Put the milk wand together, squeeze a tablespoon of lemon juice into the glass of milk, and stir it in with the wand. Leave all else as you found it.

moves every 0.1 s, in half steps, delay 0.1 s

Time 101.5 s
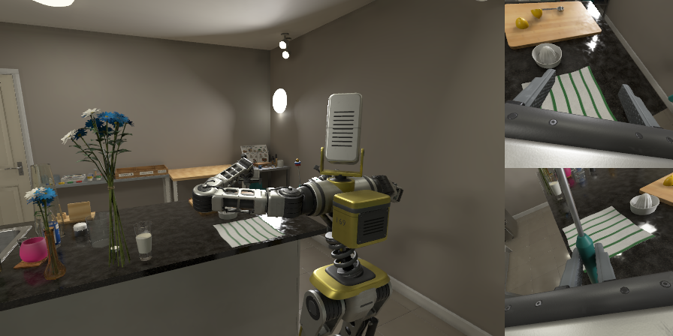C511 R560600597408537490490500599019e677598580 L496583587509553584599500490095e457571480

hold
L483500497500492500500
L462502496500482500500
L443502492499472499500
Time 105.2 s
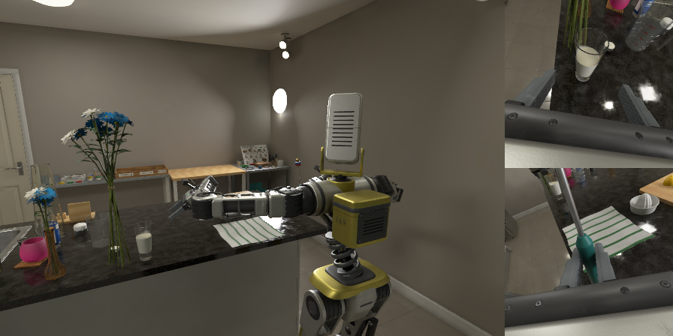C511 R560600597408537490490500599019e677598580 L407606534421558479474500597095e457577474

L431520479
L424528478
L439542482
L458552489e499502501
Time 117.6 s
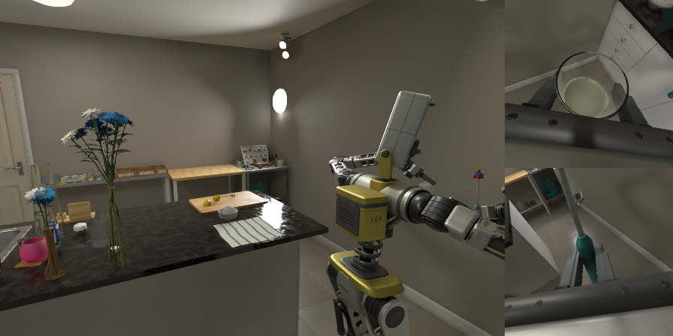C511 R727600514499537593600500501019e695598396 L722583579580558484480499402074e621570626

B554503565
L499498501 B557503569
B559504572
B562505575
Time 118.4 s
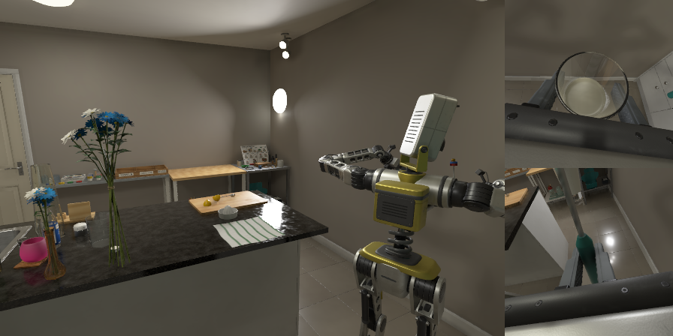C511 R753600587459537583590500545019e774598465 L721583643579558520525500403074e610570642

B569505584
B569505584
B569505584
B569506584
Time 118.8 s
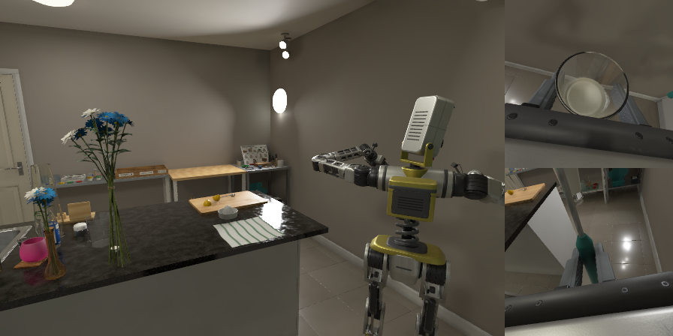C511 R752600638436537568573500568019e810598535 L705583683570558542551499414074e598570649

B569506583
B568505582
B567505581
B565505579
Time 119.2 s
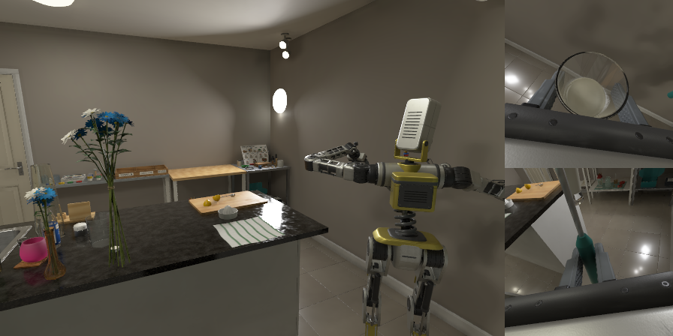C511 R742600676423537552556500583019e820598580 L686583709559558556569499428074e590570652

B563504576
B561504574
B559504571
B556503568
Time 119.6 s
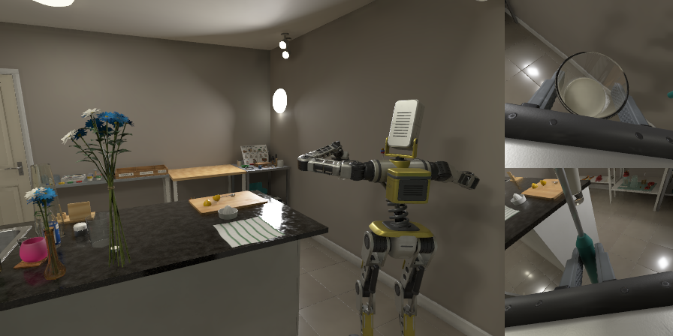C511 R722600711413537532535500594019e820598638 L660583731544558569584499446074e579570653

B552503564
B549503560
B546502555
B542502551
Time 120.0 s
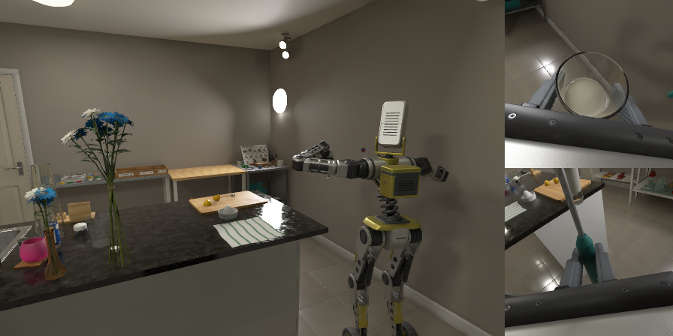C511 R699600737408537515516500599019e809598685 L634583744530558576593499463074e570570652

B538502546
B534501541
R501498499 L501496499 B530501536
B526501531
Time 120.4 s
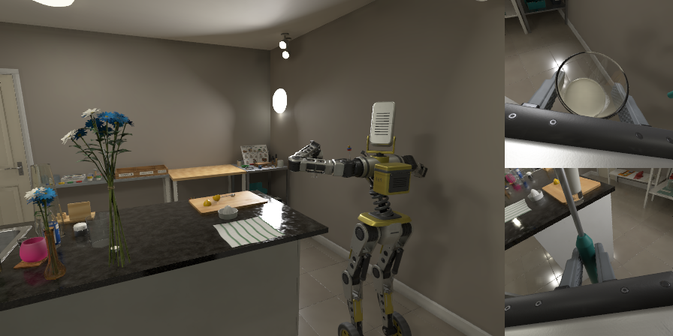C511 R680600752407537502503500600019e796598717 L615583750520558579597499476074e564570650

B521500526
B516500520
L503496497 B511500514
B507500508
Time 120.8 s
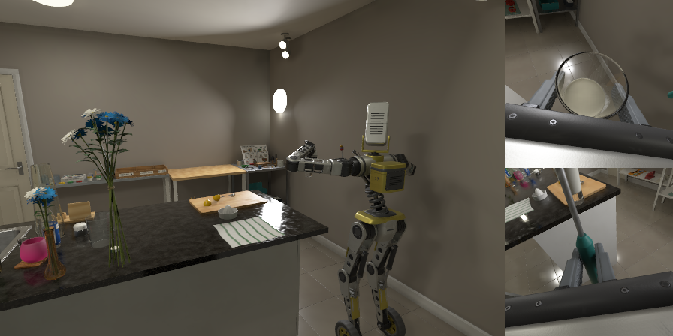C511 R670600759407537496495500600019e786598734 L605583752514558581599499484074e561570649

hold
R503500500 B504500500
B508500501
R501500501 B514500502
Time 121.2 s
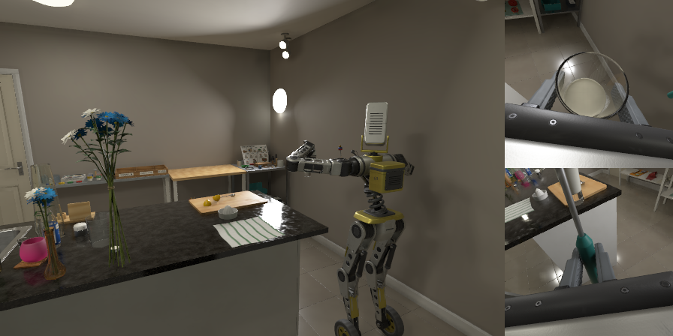C511 R668600760407537495494500600019e784598738 L604583753513557581599499484074e560570649

B520500503
B526500503
B530500504
B535500505
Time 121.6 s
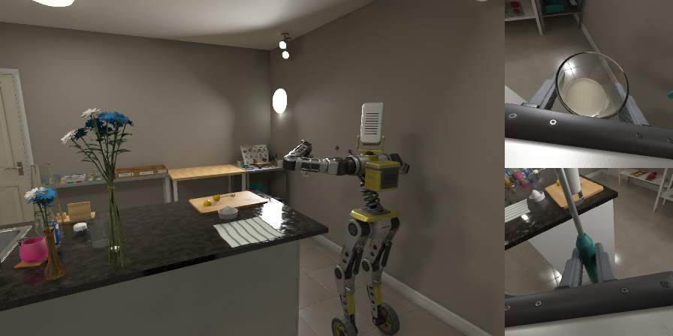C511 R664600769407537494494500600019e781598746 L599583761512557581599499485074e557570656

B539500506
B544500506
B548501506
B552501507
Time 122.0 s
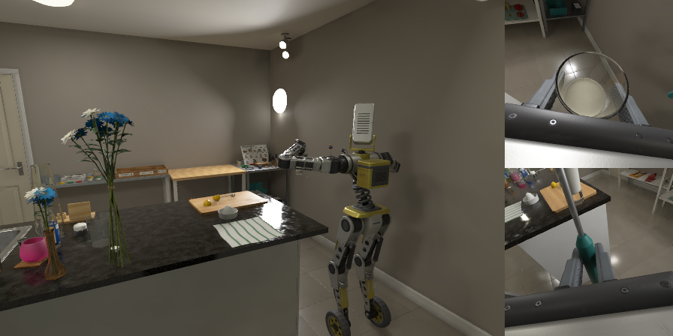C511 R655600785408537492492500600019e773598764 L591583776511557581599499487074e551570670

L500498500 B556500508
B559500508
B562500508
B565501508
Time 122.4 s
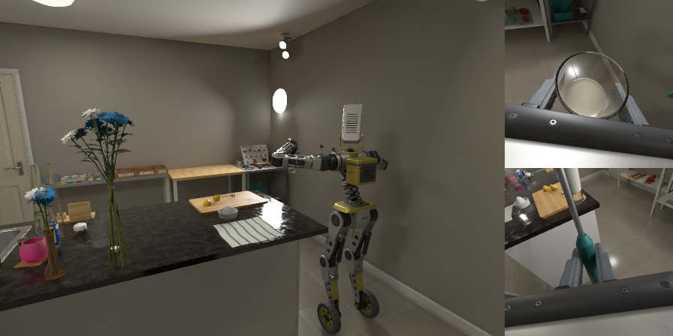C511 R643600808408537490489500599019e761598788 L579583798509558581599499489074e541570689

B567501509
B569501510
B570500510
B572500509
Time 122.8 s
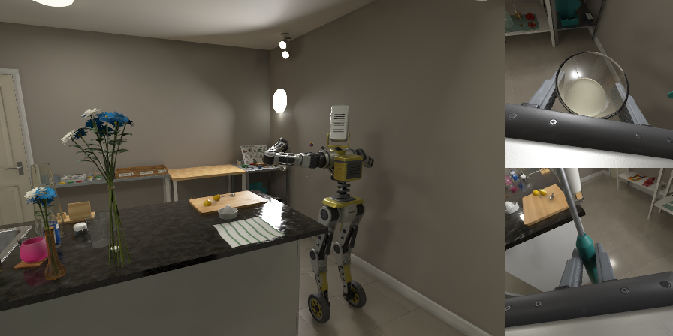C511 R625600838408537487486500599019e742598825 L561583825506558582600499493074e526570719

B573501510
B573501510
B572501510
B572501510
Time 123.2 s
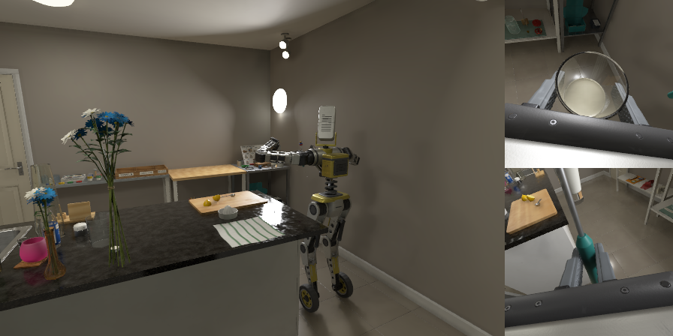C511 R609600862409537485484500599019e729598849 L546583848504558582600499495074e515570737

B572501510
B571500509
B569500509
B567500509
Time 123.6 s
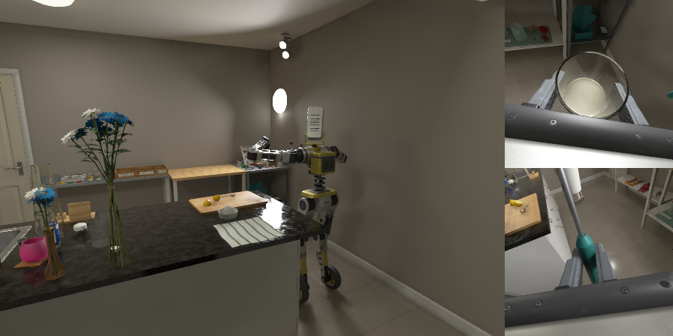C511 R591600889409537482481500598019e711598880 L528583873502558582600499498074e501570762

B564501509
B562501508
B559501508
B555500508
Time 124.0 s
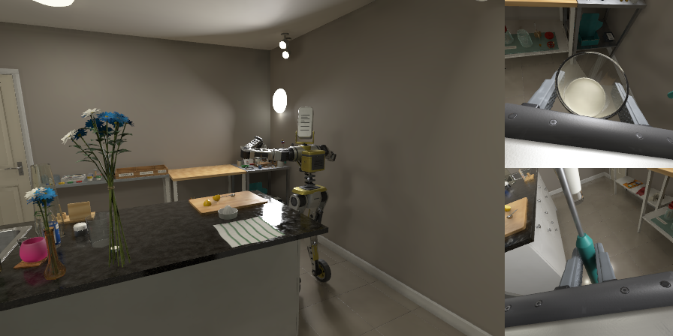C511 R574600913410537480478500598019e694598907 L512583895500558582600499501074e487570783

B551500507
B548500506
B544500506
B539500506
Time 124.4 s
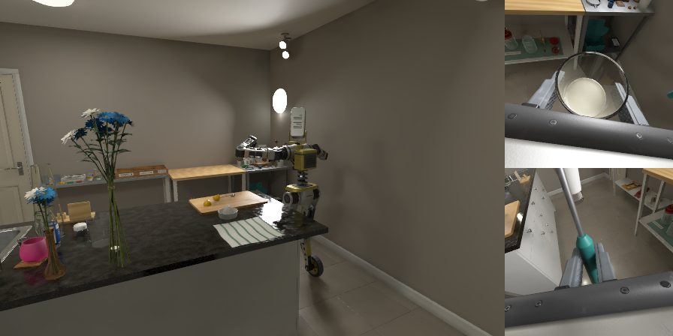C511 R561600931410537478476500597019e680598928 L498583912498558582600499503074e476570800

B534500505
B529500504
B524500503
B519500502
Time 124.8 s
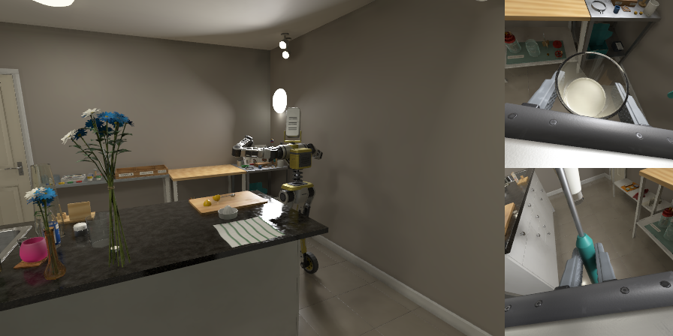C511 R551600943410537476475500597019e670598943 L489583923497558582600499505074e468570812

B514500502
B509500501
hold
hold
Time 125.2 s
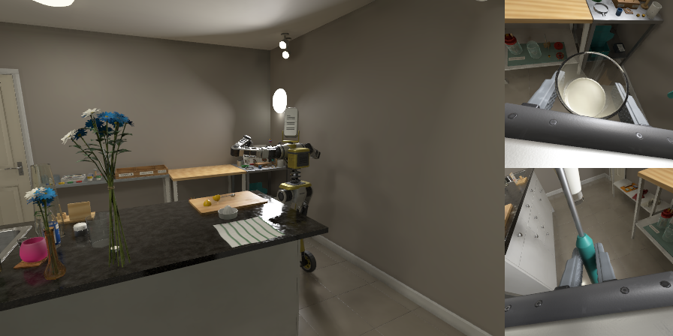C511 R548600947410537476474500597019e666598949 L486583927496558582600499505074e465570816

hold
B502500501
B506500504
B511500509
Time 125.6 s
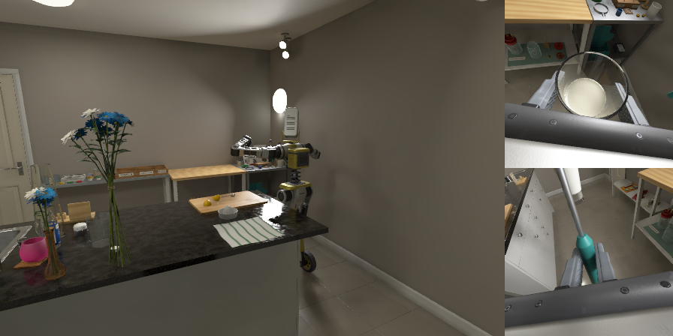C511 R548600947410537476474500597019e666598949 L486583927496557582600499505074e465570817

B517500514
B523500519
B528501524
B533501528
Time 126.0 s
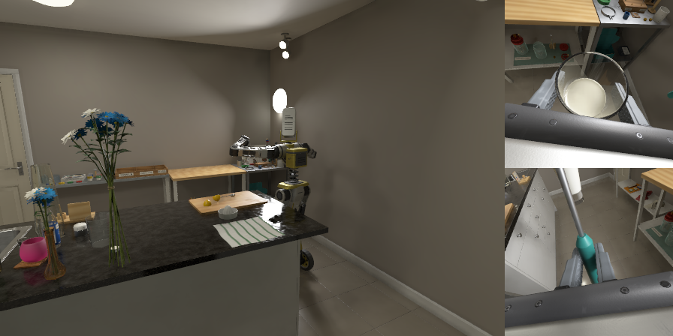C511 R538600952412537472469500595019e658598958 L478583929492558581599499510074e462570817

R499500499 L499498499 B538501532
L499498499 B543501536
B547502540
B551502544
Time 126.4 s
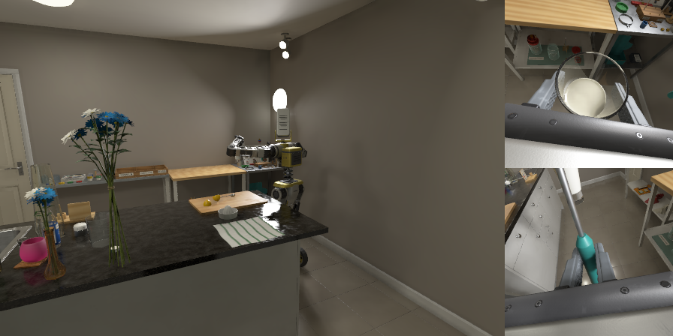C511 R514600961416537461458500591019e630598983 L456583931482558580598500522074e454570818

B555503547
B559503550
B562503553
B565503555
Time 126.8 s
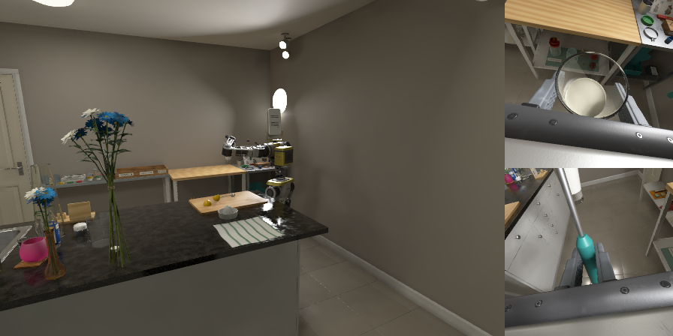C511 R486600968422537450446500584019e603598999 L433583930472558577594499535074e447570818

R499498499 B567503557
B569504558
L500498497 B571504560
B572504561
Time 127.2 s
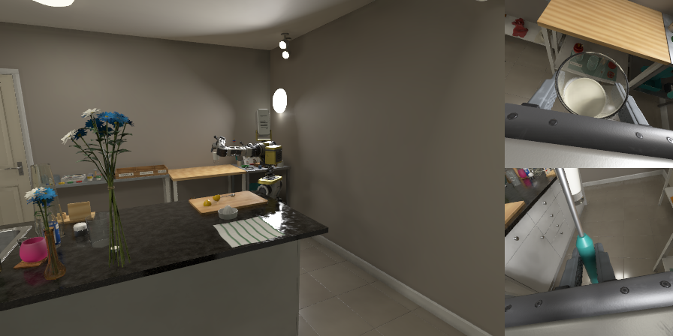C511 R447600971432537437432500574019e557598999 L402583924459558571586500551074e436570817

B572504562
B572504561
B572504561
B572504561
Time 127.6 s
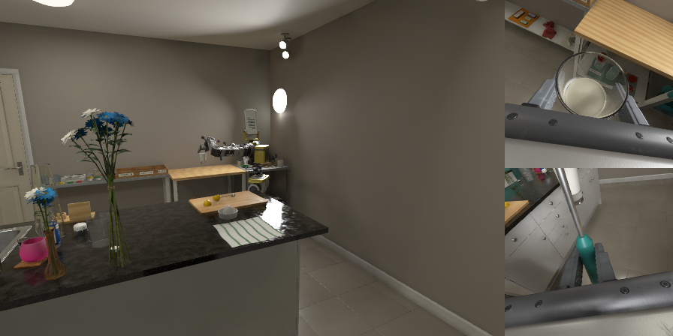C511 R406600966445537425420500560019e504598999 L371583912446558562575499566074e424570813

B571504560
B569504558
B567504557
B564503555
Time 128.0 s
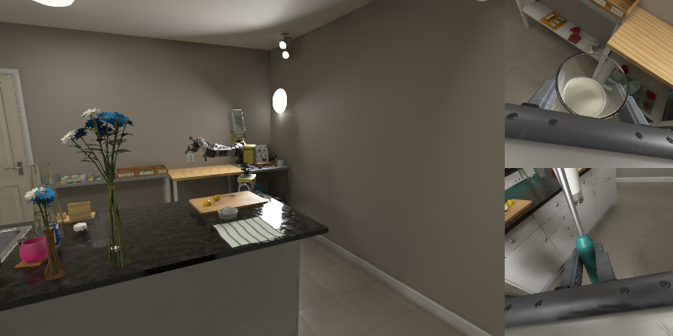C511 R364600953461537416409500542019e438598999 L340583892435558549560499580074e411570805

B561503552
B558503549
B555502546
B551502543
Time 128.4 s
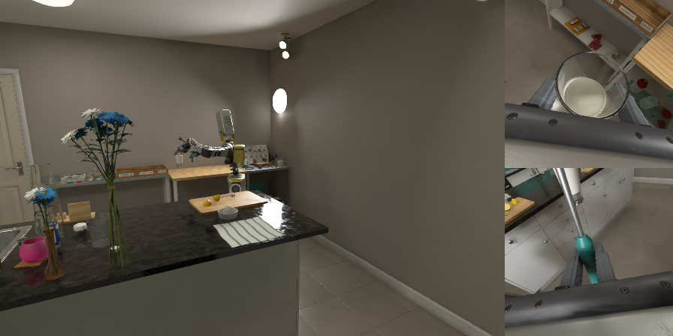C511 R334600937475537411404500527019e393598999 L320583874428558539547499588074e404570799

L501496501 B546502540
B542501536
B537501532
B532501527
